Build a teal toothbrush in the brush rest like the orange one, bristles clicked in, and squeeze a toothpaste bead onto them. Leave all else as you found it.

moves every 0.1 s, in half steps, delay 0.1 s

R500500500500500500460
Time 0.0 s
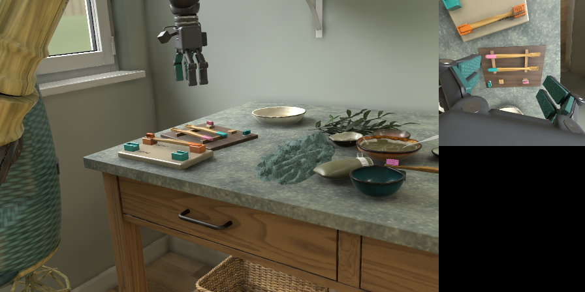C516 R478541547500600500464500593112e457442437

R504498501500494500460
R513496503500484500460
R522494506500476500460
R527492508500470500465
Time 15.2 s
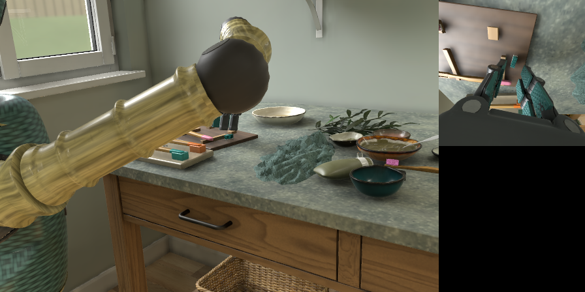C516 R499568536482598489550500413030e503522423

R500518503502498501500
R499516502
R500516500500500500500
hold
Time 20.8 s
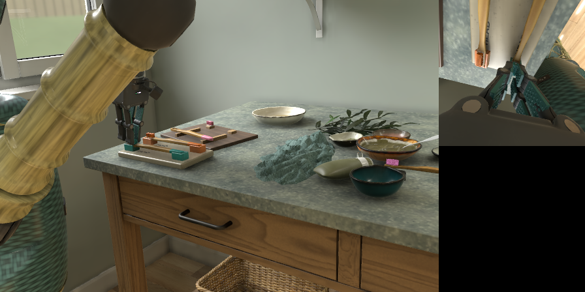C516 R438568520484598512440500420008e478494398

R500496500
R500492500
hold
R500496500
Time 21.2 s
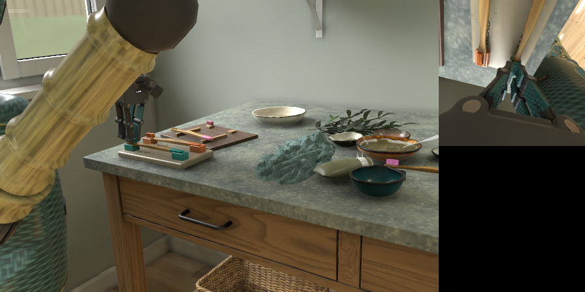C516 R438567520483598513440500420008e479495398

hold
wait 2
R500502500
R500504500
R500504500
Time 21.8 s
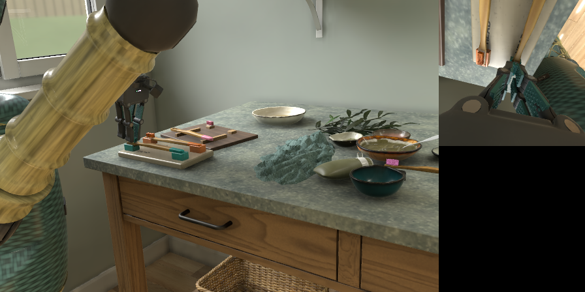C516 R438567520483598513440500420008e479495397

R502504501
hold
R500502500
hold
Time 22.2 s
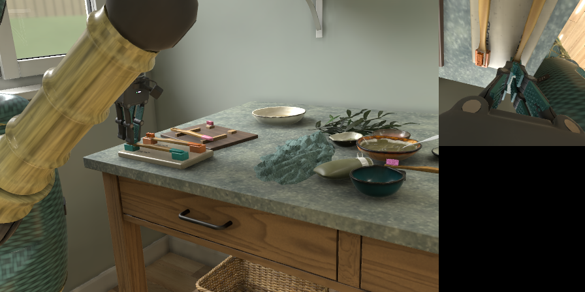C516 R438567520483598512440500420008e479495398

hold
R500500500500500500518
hold
hold
hold
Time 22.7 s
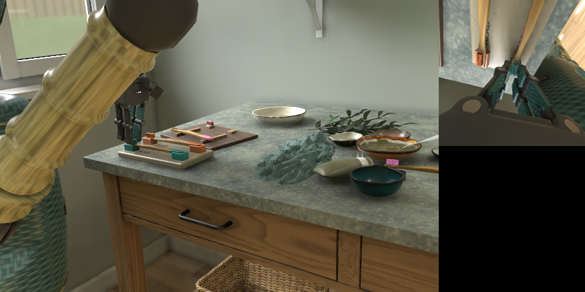C516 R438567520483598512440500420024e479495398

hold
hold
R500470500500500500524
R507444498500498500500
R537446485493492499500
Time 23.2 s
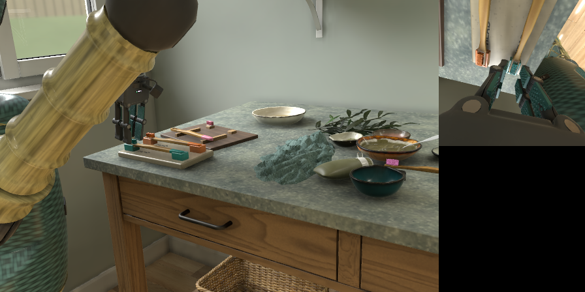C516 R439565520483598512440500420029e478494397

R572464473486484501500e515524489
R591482463483478501500e525534493
R597496460480478498500e525530496
R598502461480478496500
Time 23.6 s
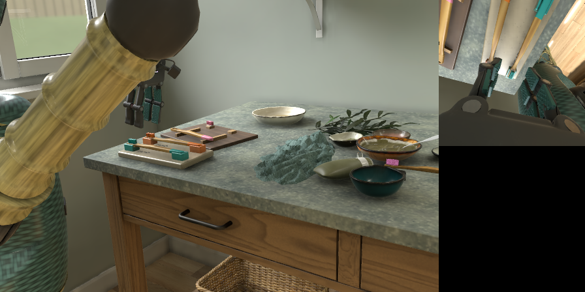C516 R452556514482598503449493414050e480498394

R601504461480476496500
R599502460480476498500
R599502460480476498500e519522506
R598502461480476496500e506504508
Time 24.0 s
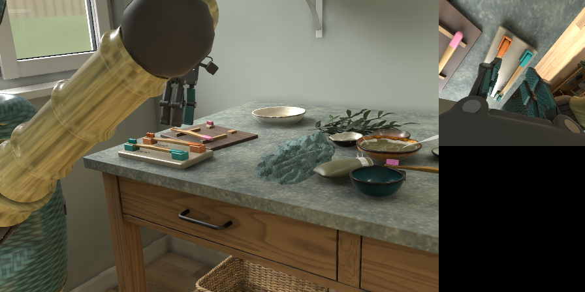C516 R474556505484598486465481408050e484503393

R598502461480476496500e482468514
R598498461480476496500e464444519
R598500461480476496500e459436528
R599502460480476496500e458436535
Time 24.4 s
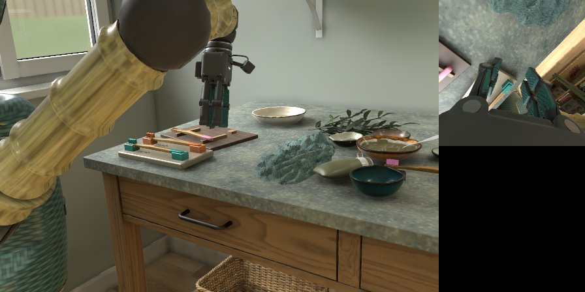C516 R496556496489595470481469407050e481499396

R601500461480476496500e459436544
R600498462480476496500e459436552
R599498460480476496500e468450552
R599498460481476494500e476462551
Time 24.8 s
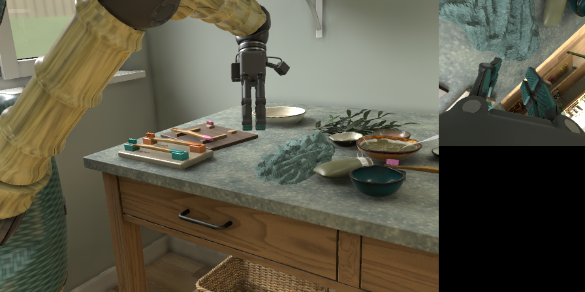C516 R518556488496590456497456410050e473486405

R602500459481476494500e493482542
R601500461480474496500e509498532
R598506458480474496500e503492540
R585522458481476494500e502494531
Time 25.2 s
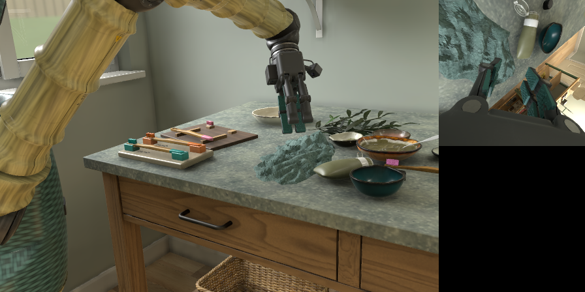C516 R540556479507583444512444418050e472482413

R565536459484478494500
R542548465488484495500
R517546475493490496500
R504524490
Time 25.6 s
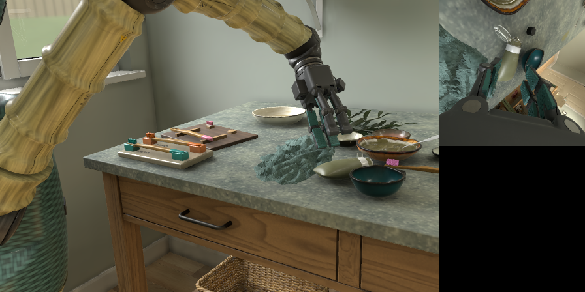C516 R555563470517576437521435427050e474483417

hold
hold
hold
R495512493
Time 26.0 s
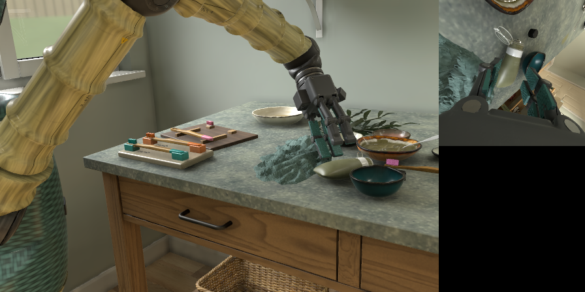C516 R556566468519575436522433429050e474483416

R493526483
R493530478
R496526480e504510480
R498518485e505510483
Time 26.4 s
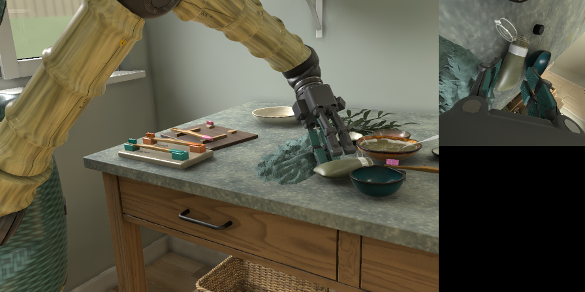C516 R554571465519574436522433429050e474484414

R501516487
R501508493
R501506496498500499492
R503508497
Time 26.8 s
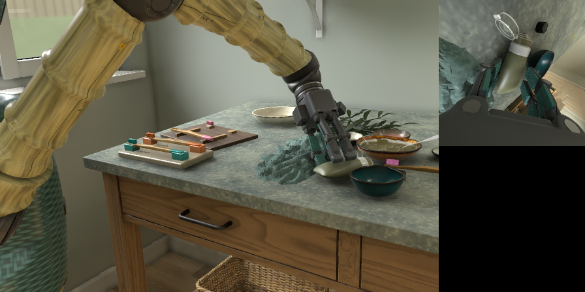C516 R554573463520575437522434429050e475486412

R501508498498500499488
R500506500
R500504500
R500504500499500502497
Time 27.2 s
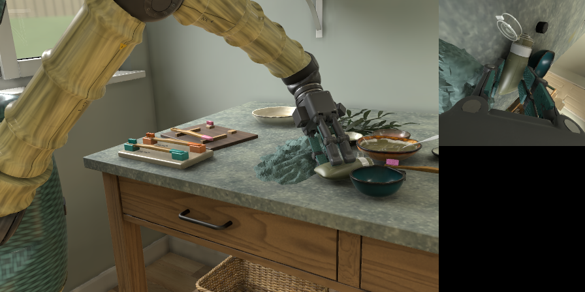C516 R554574463520574436522433429039e475486412

R500504500500500500494
hold
R501502498
R501500498
R501498498
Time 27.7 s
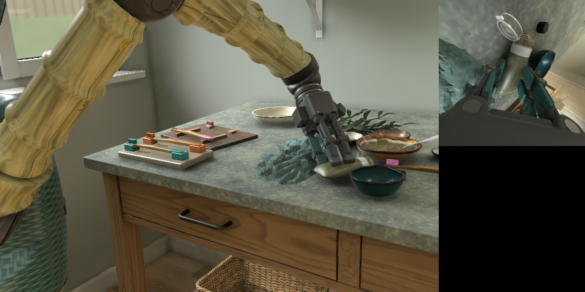C516 R554574463520574436522433429037e475486412

R501496498
R500494500
hold
R499496502500500500508
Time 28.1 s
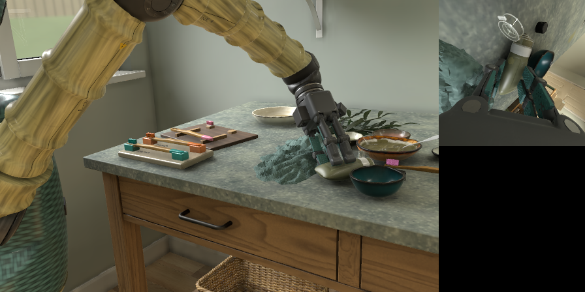C516 R554574463520574436522433429036e475485412

hold
hold
hold
hold
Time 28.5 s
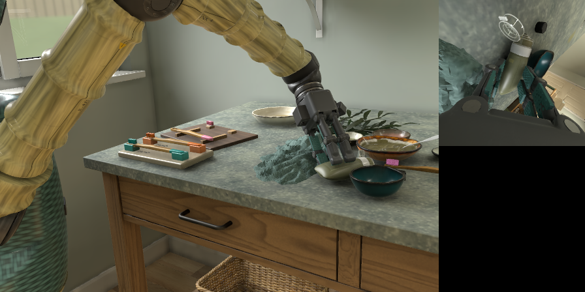C516 R554573463520574436522433429037e475485412

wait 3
R499498502
hold
hold
R500494503507498504500
R500492503517498507500
R500488503526500512500e502520446
R502486504531498514500
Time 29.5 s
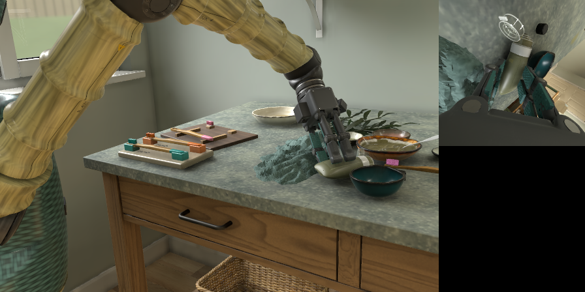C516 R554573463518579441524438425037e474486408

R503486505532498515500
R500486506532500515500
R502488504532500515500
R505488504533498513500
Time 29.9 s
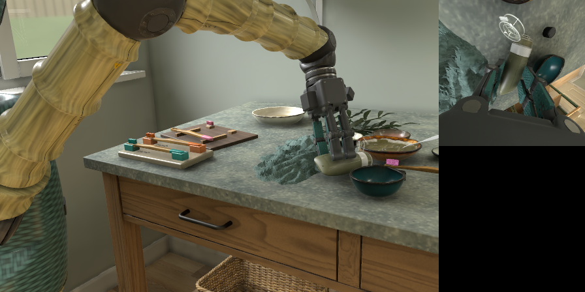C516 R555570465509592462531461413037e475491396

R505488504535498515500e508540446
R503490503534498516500e510544450
R504494501532500515500e509542457
R504498501532500515500
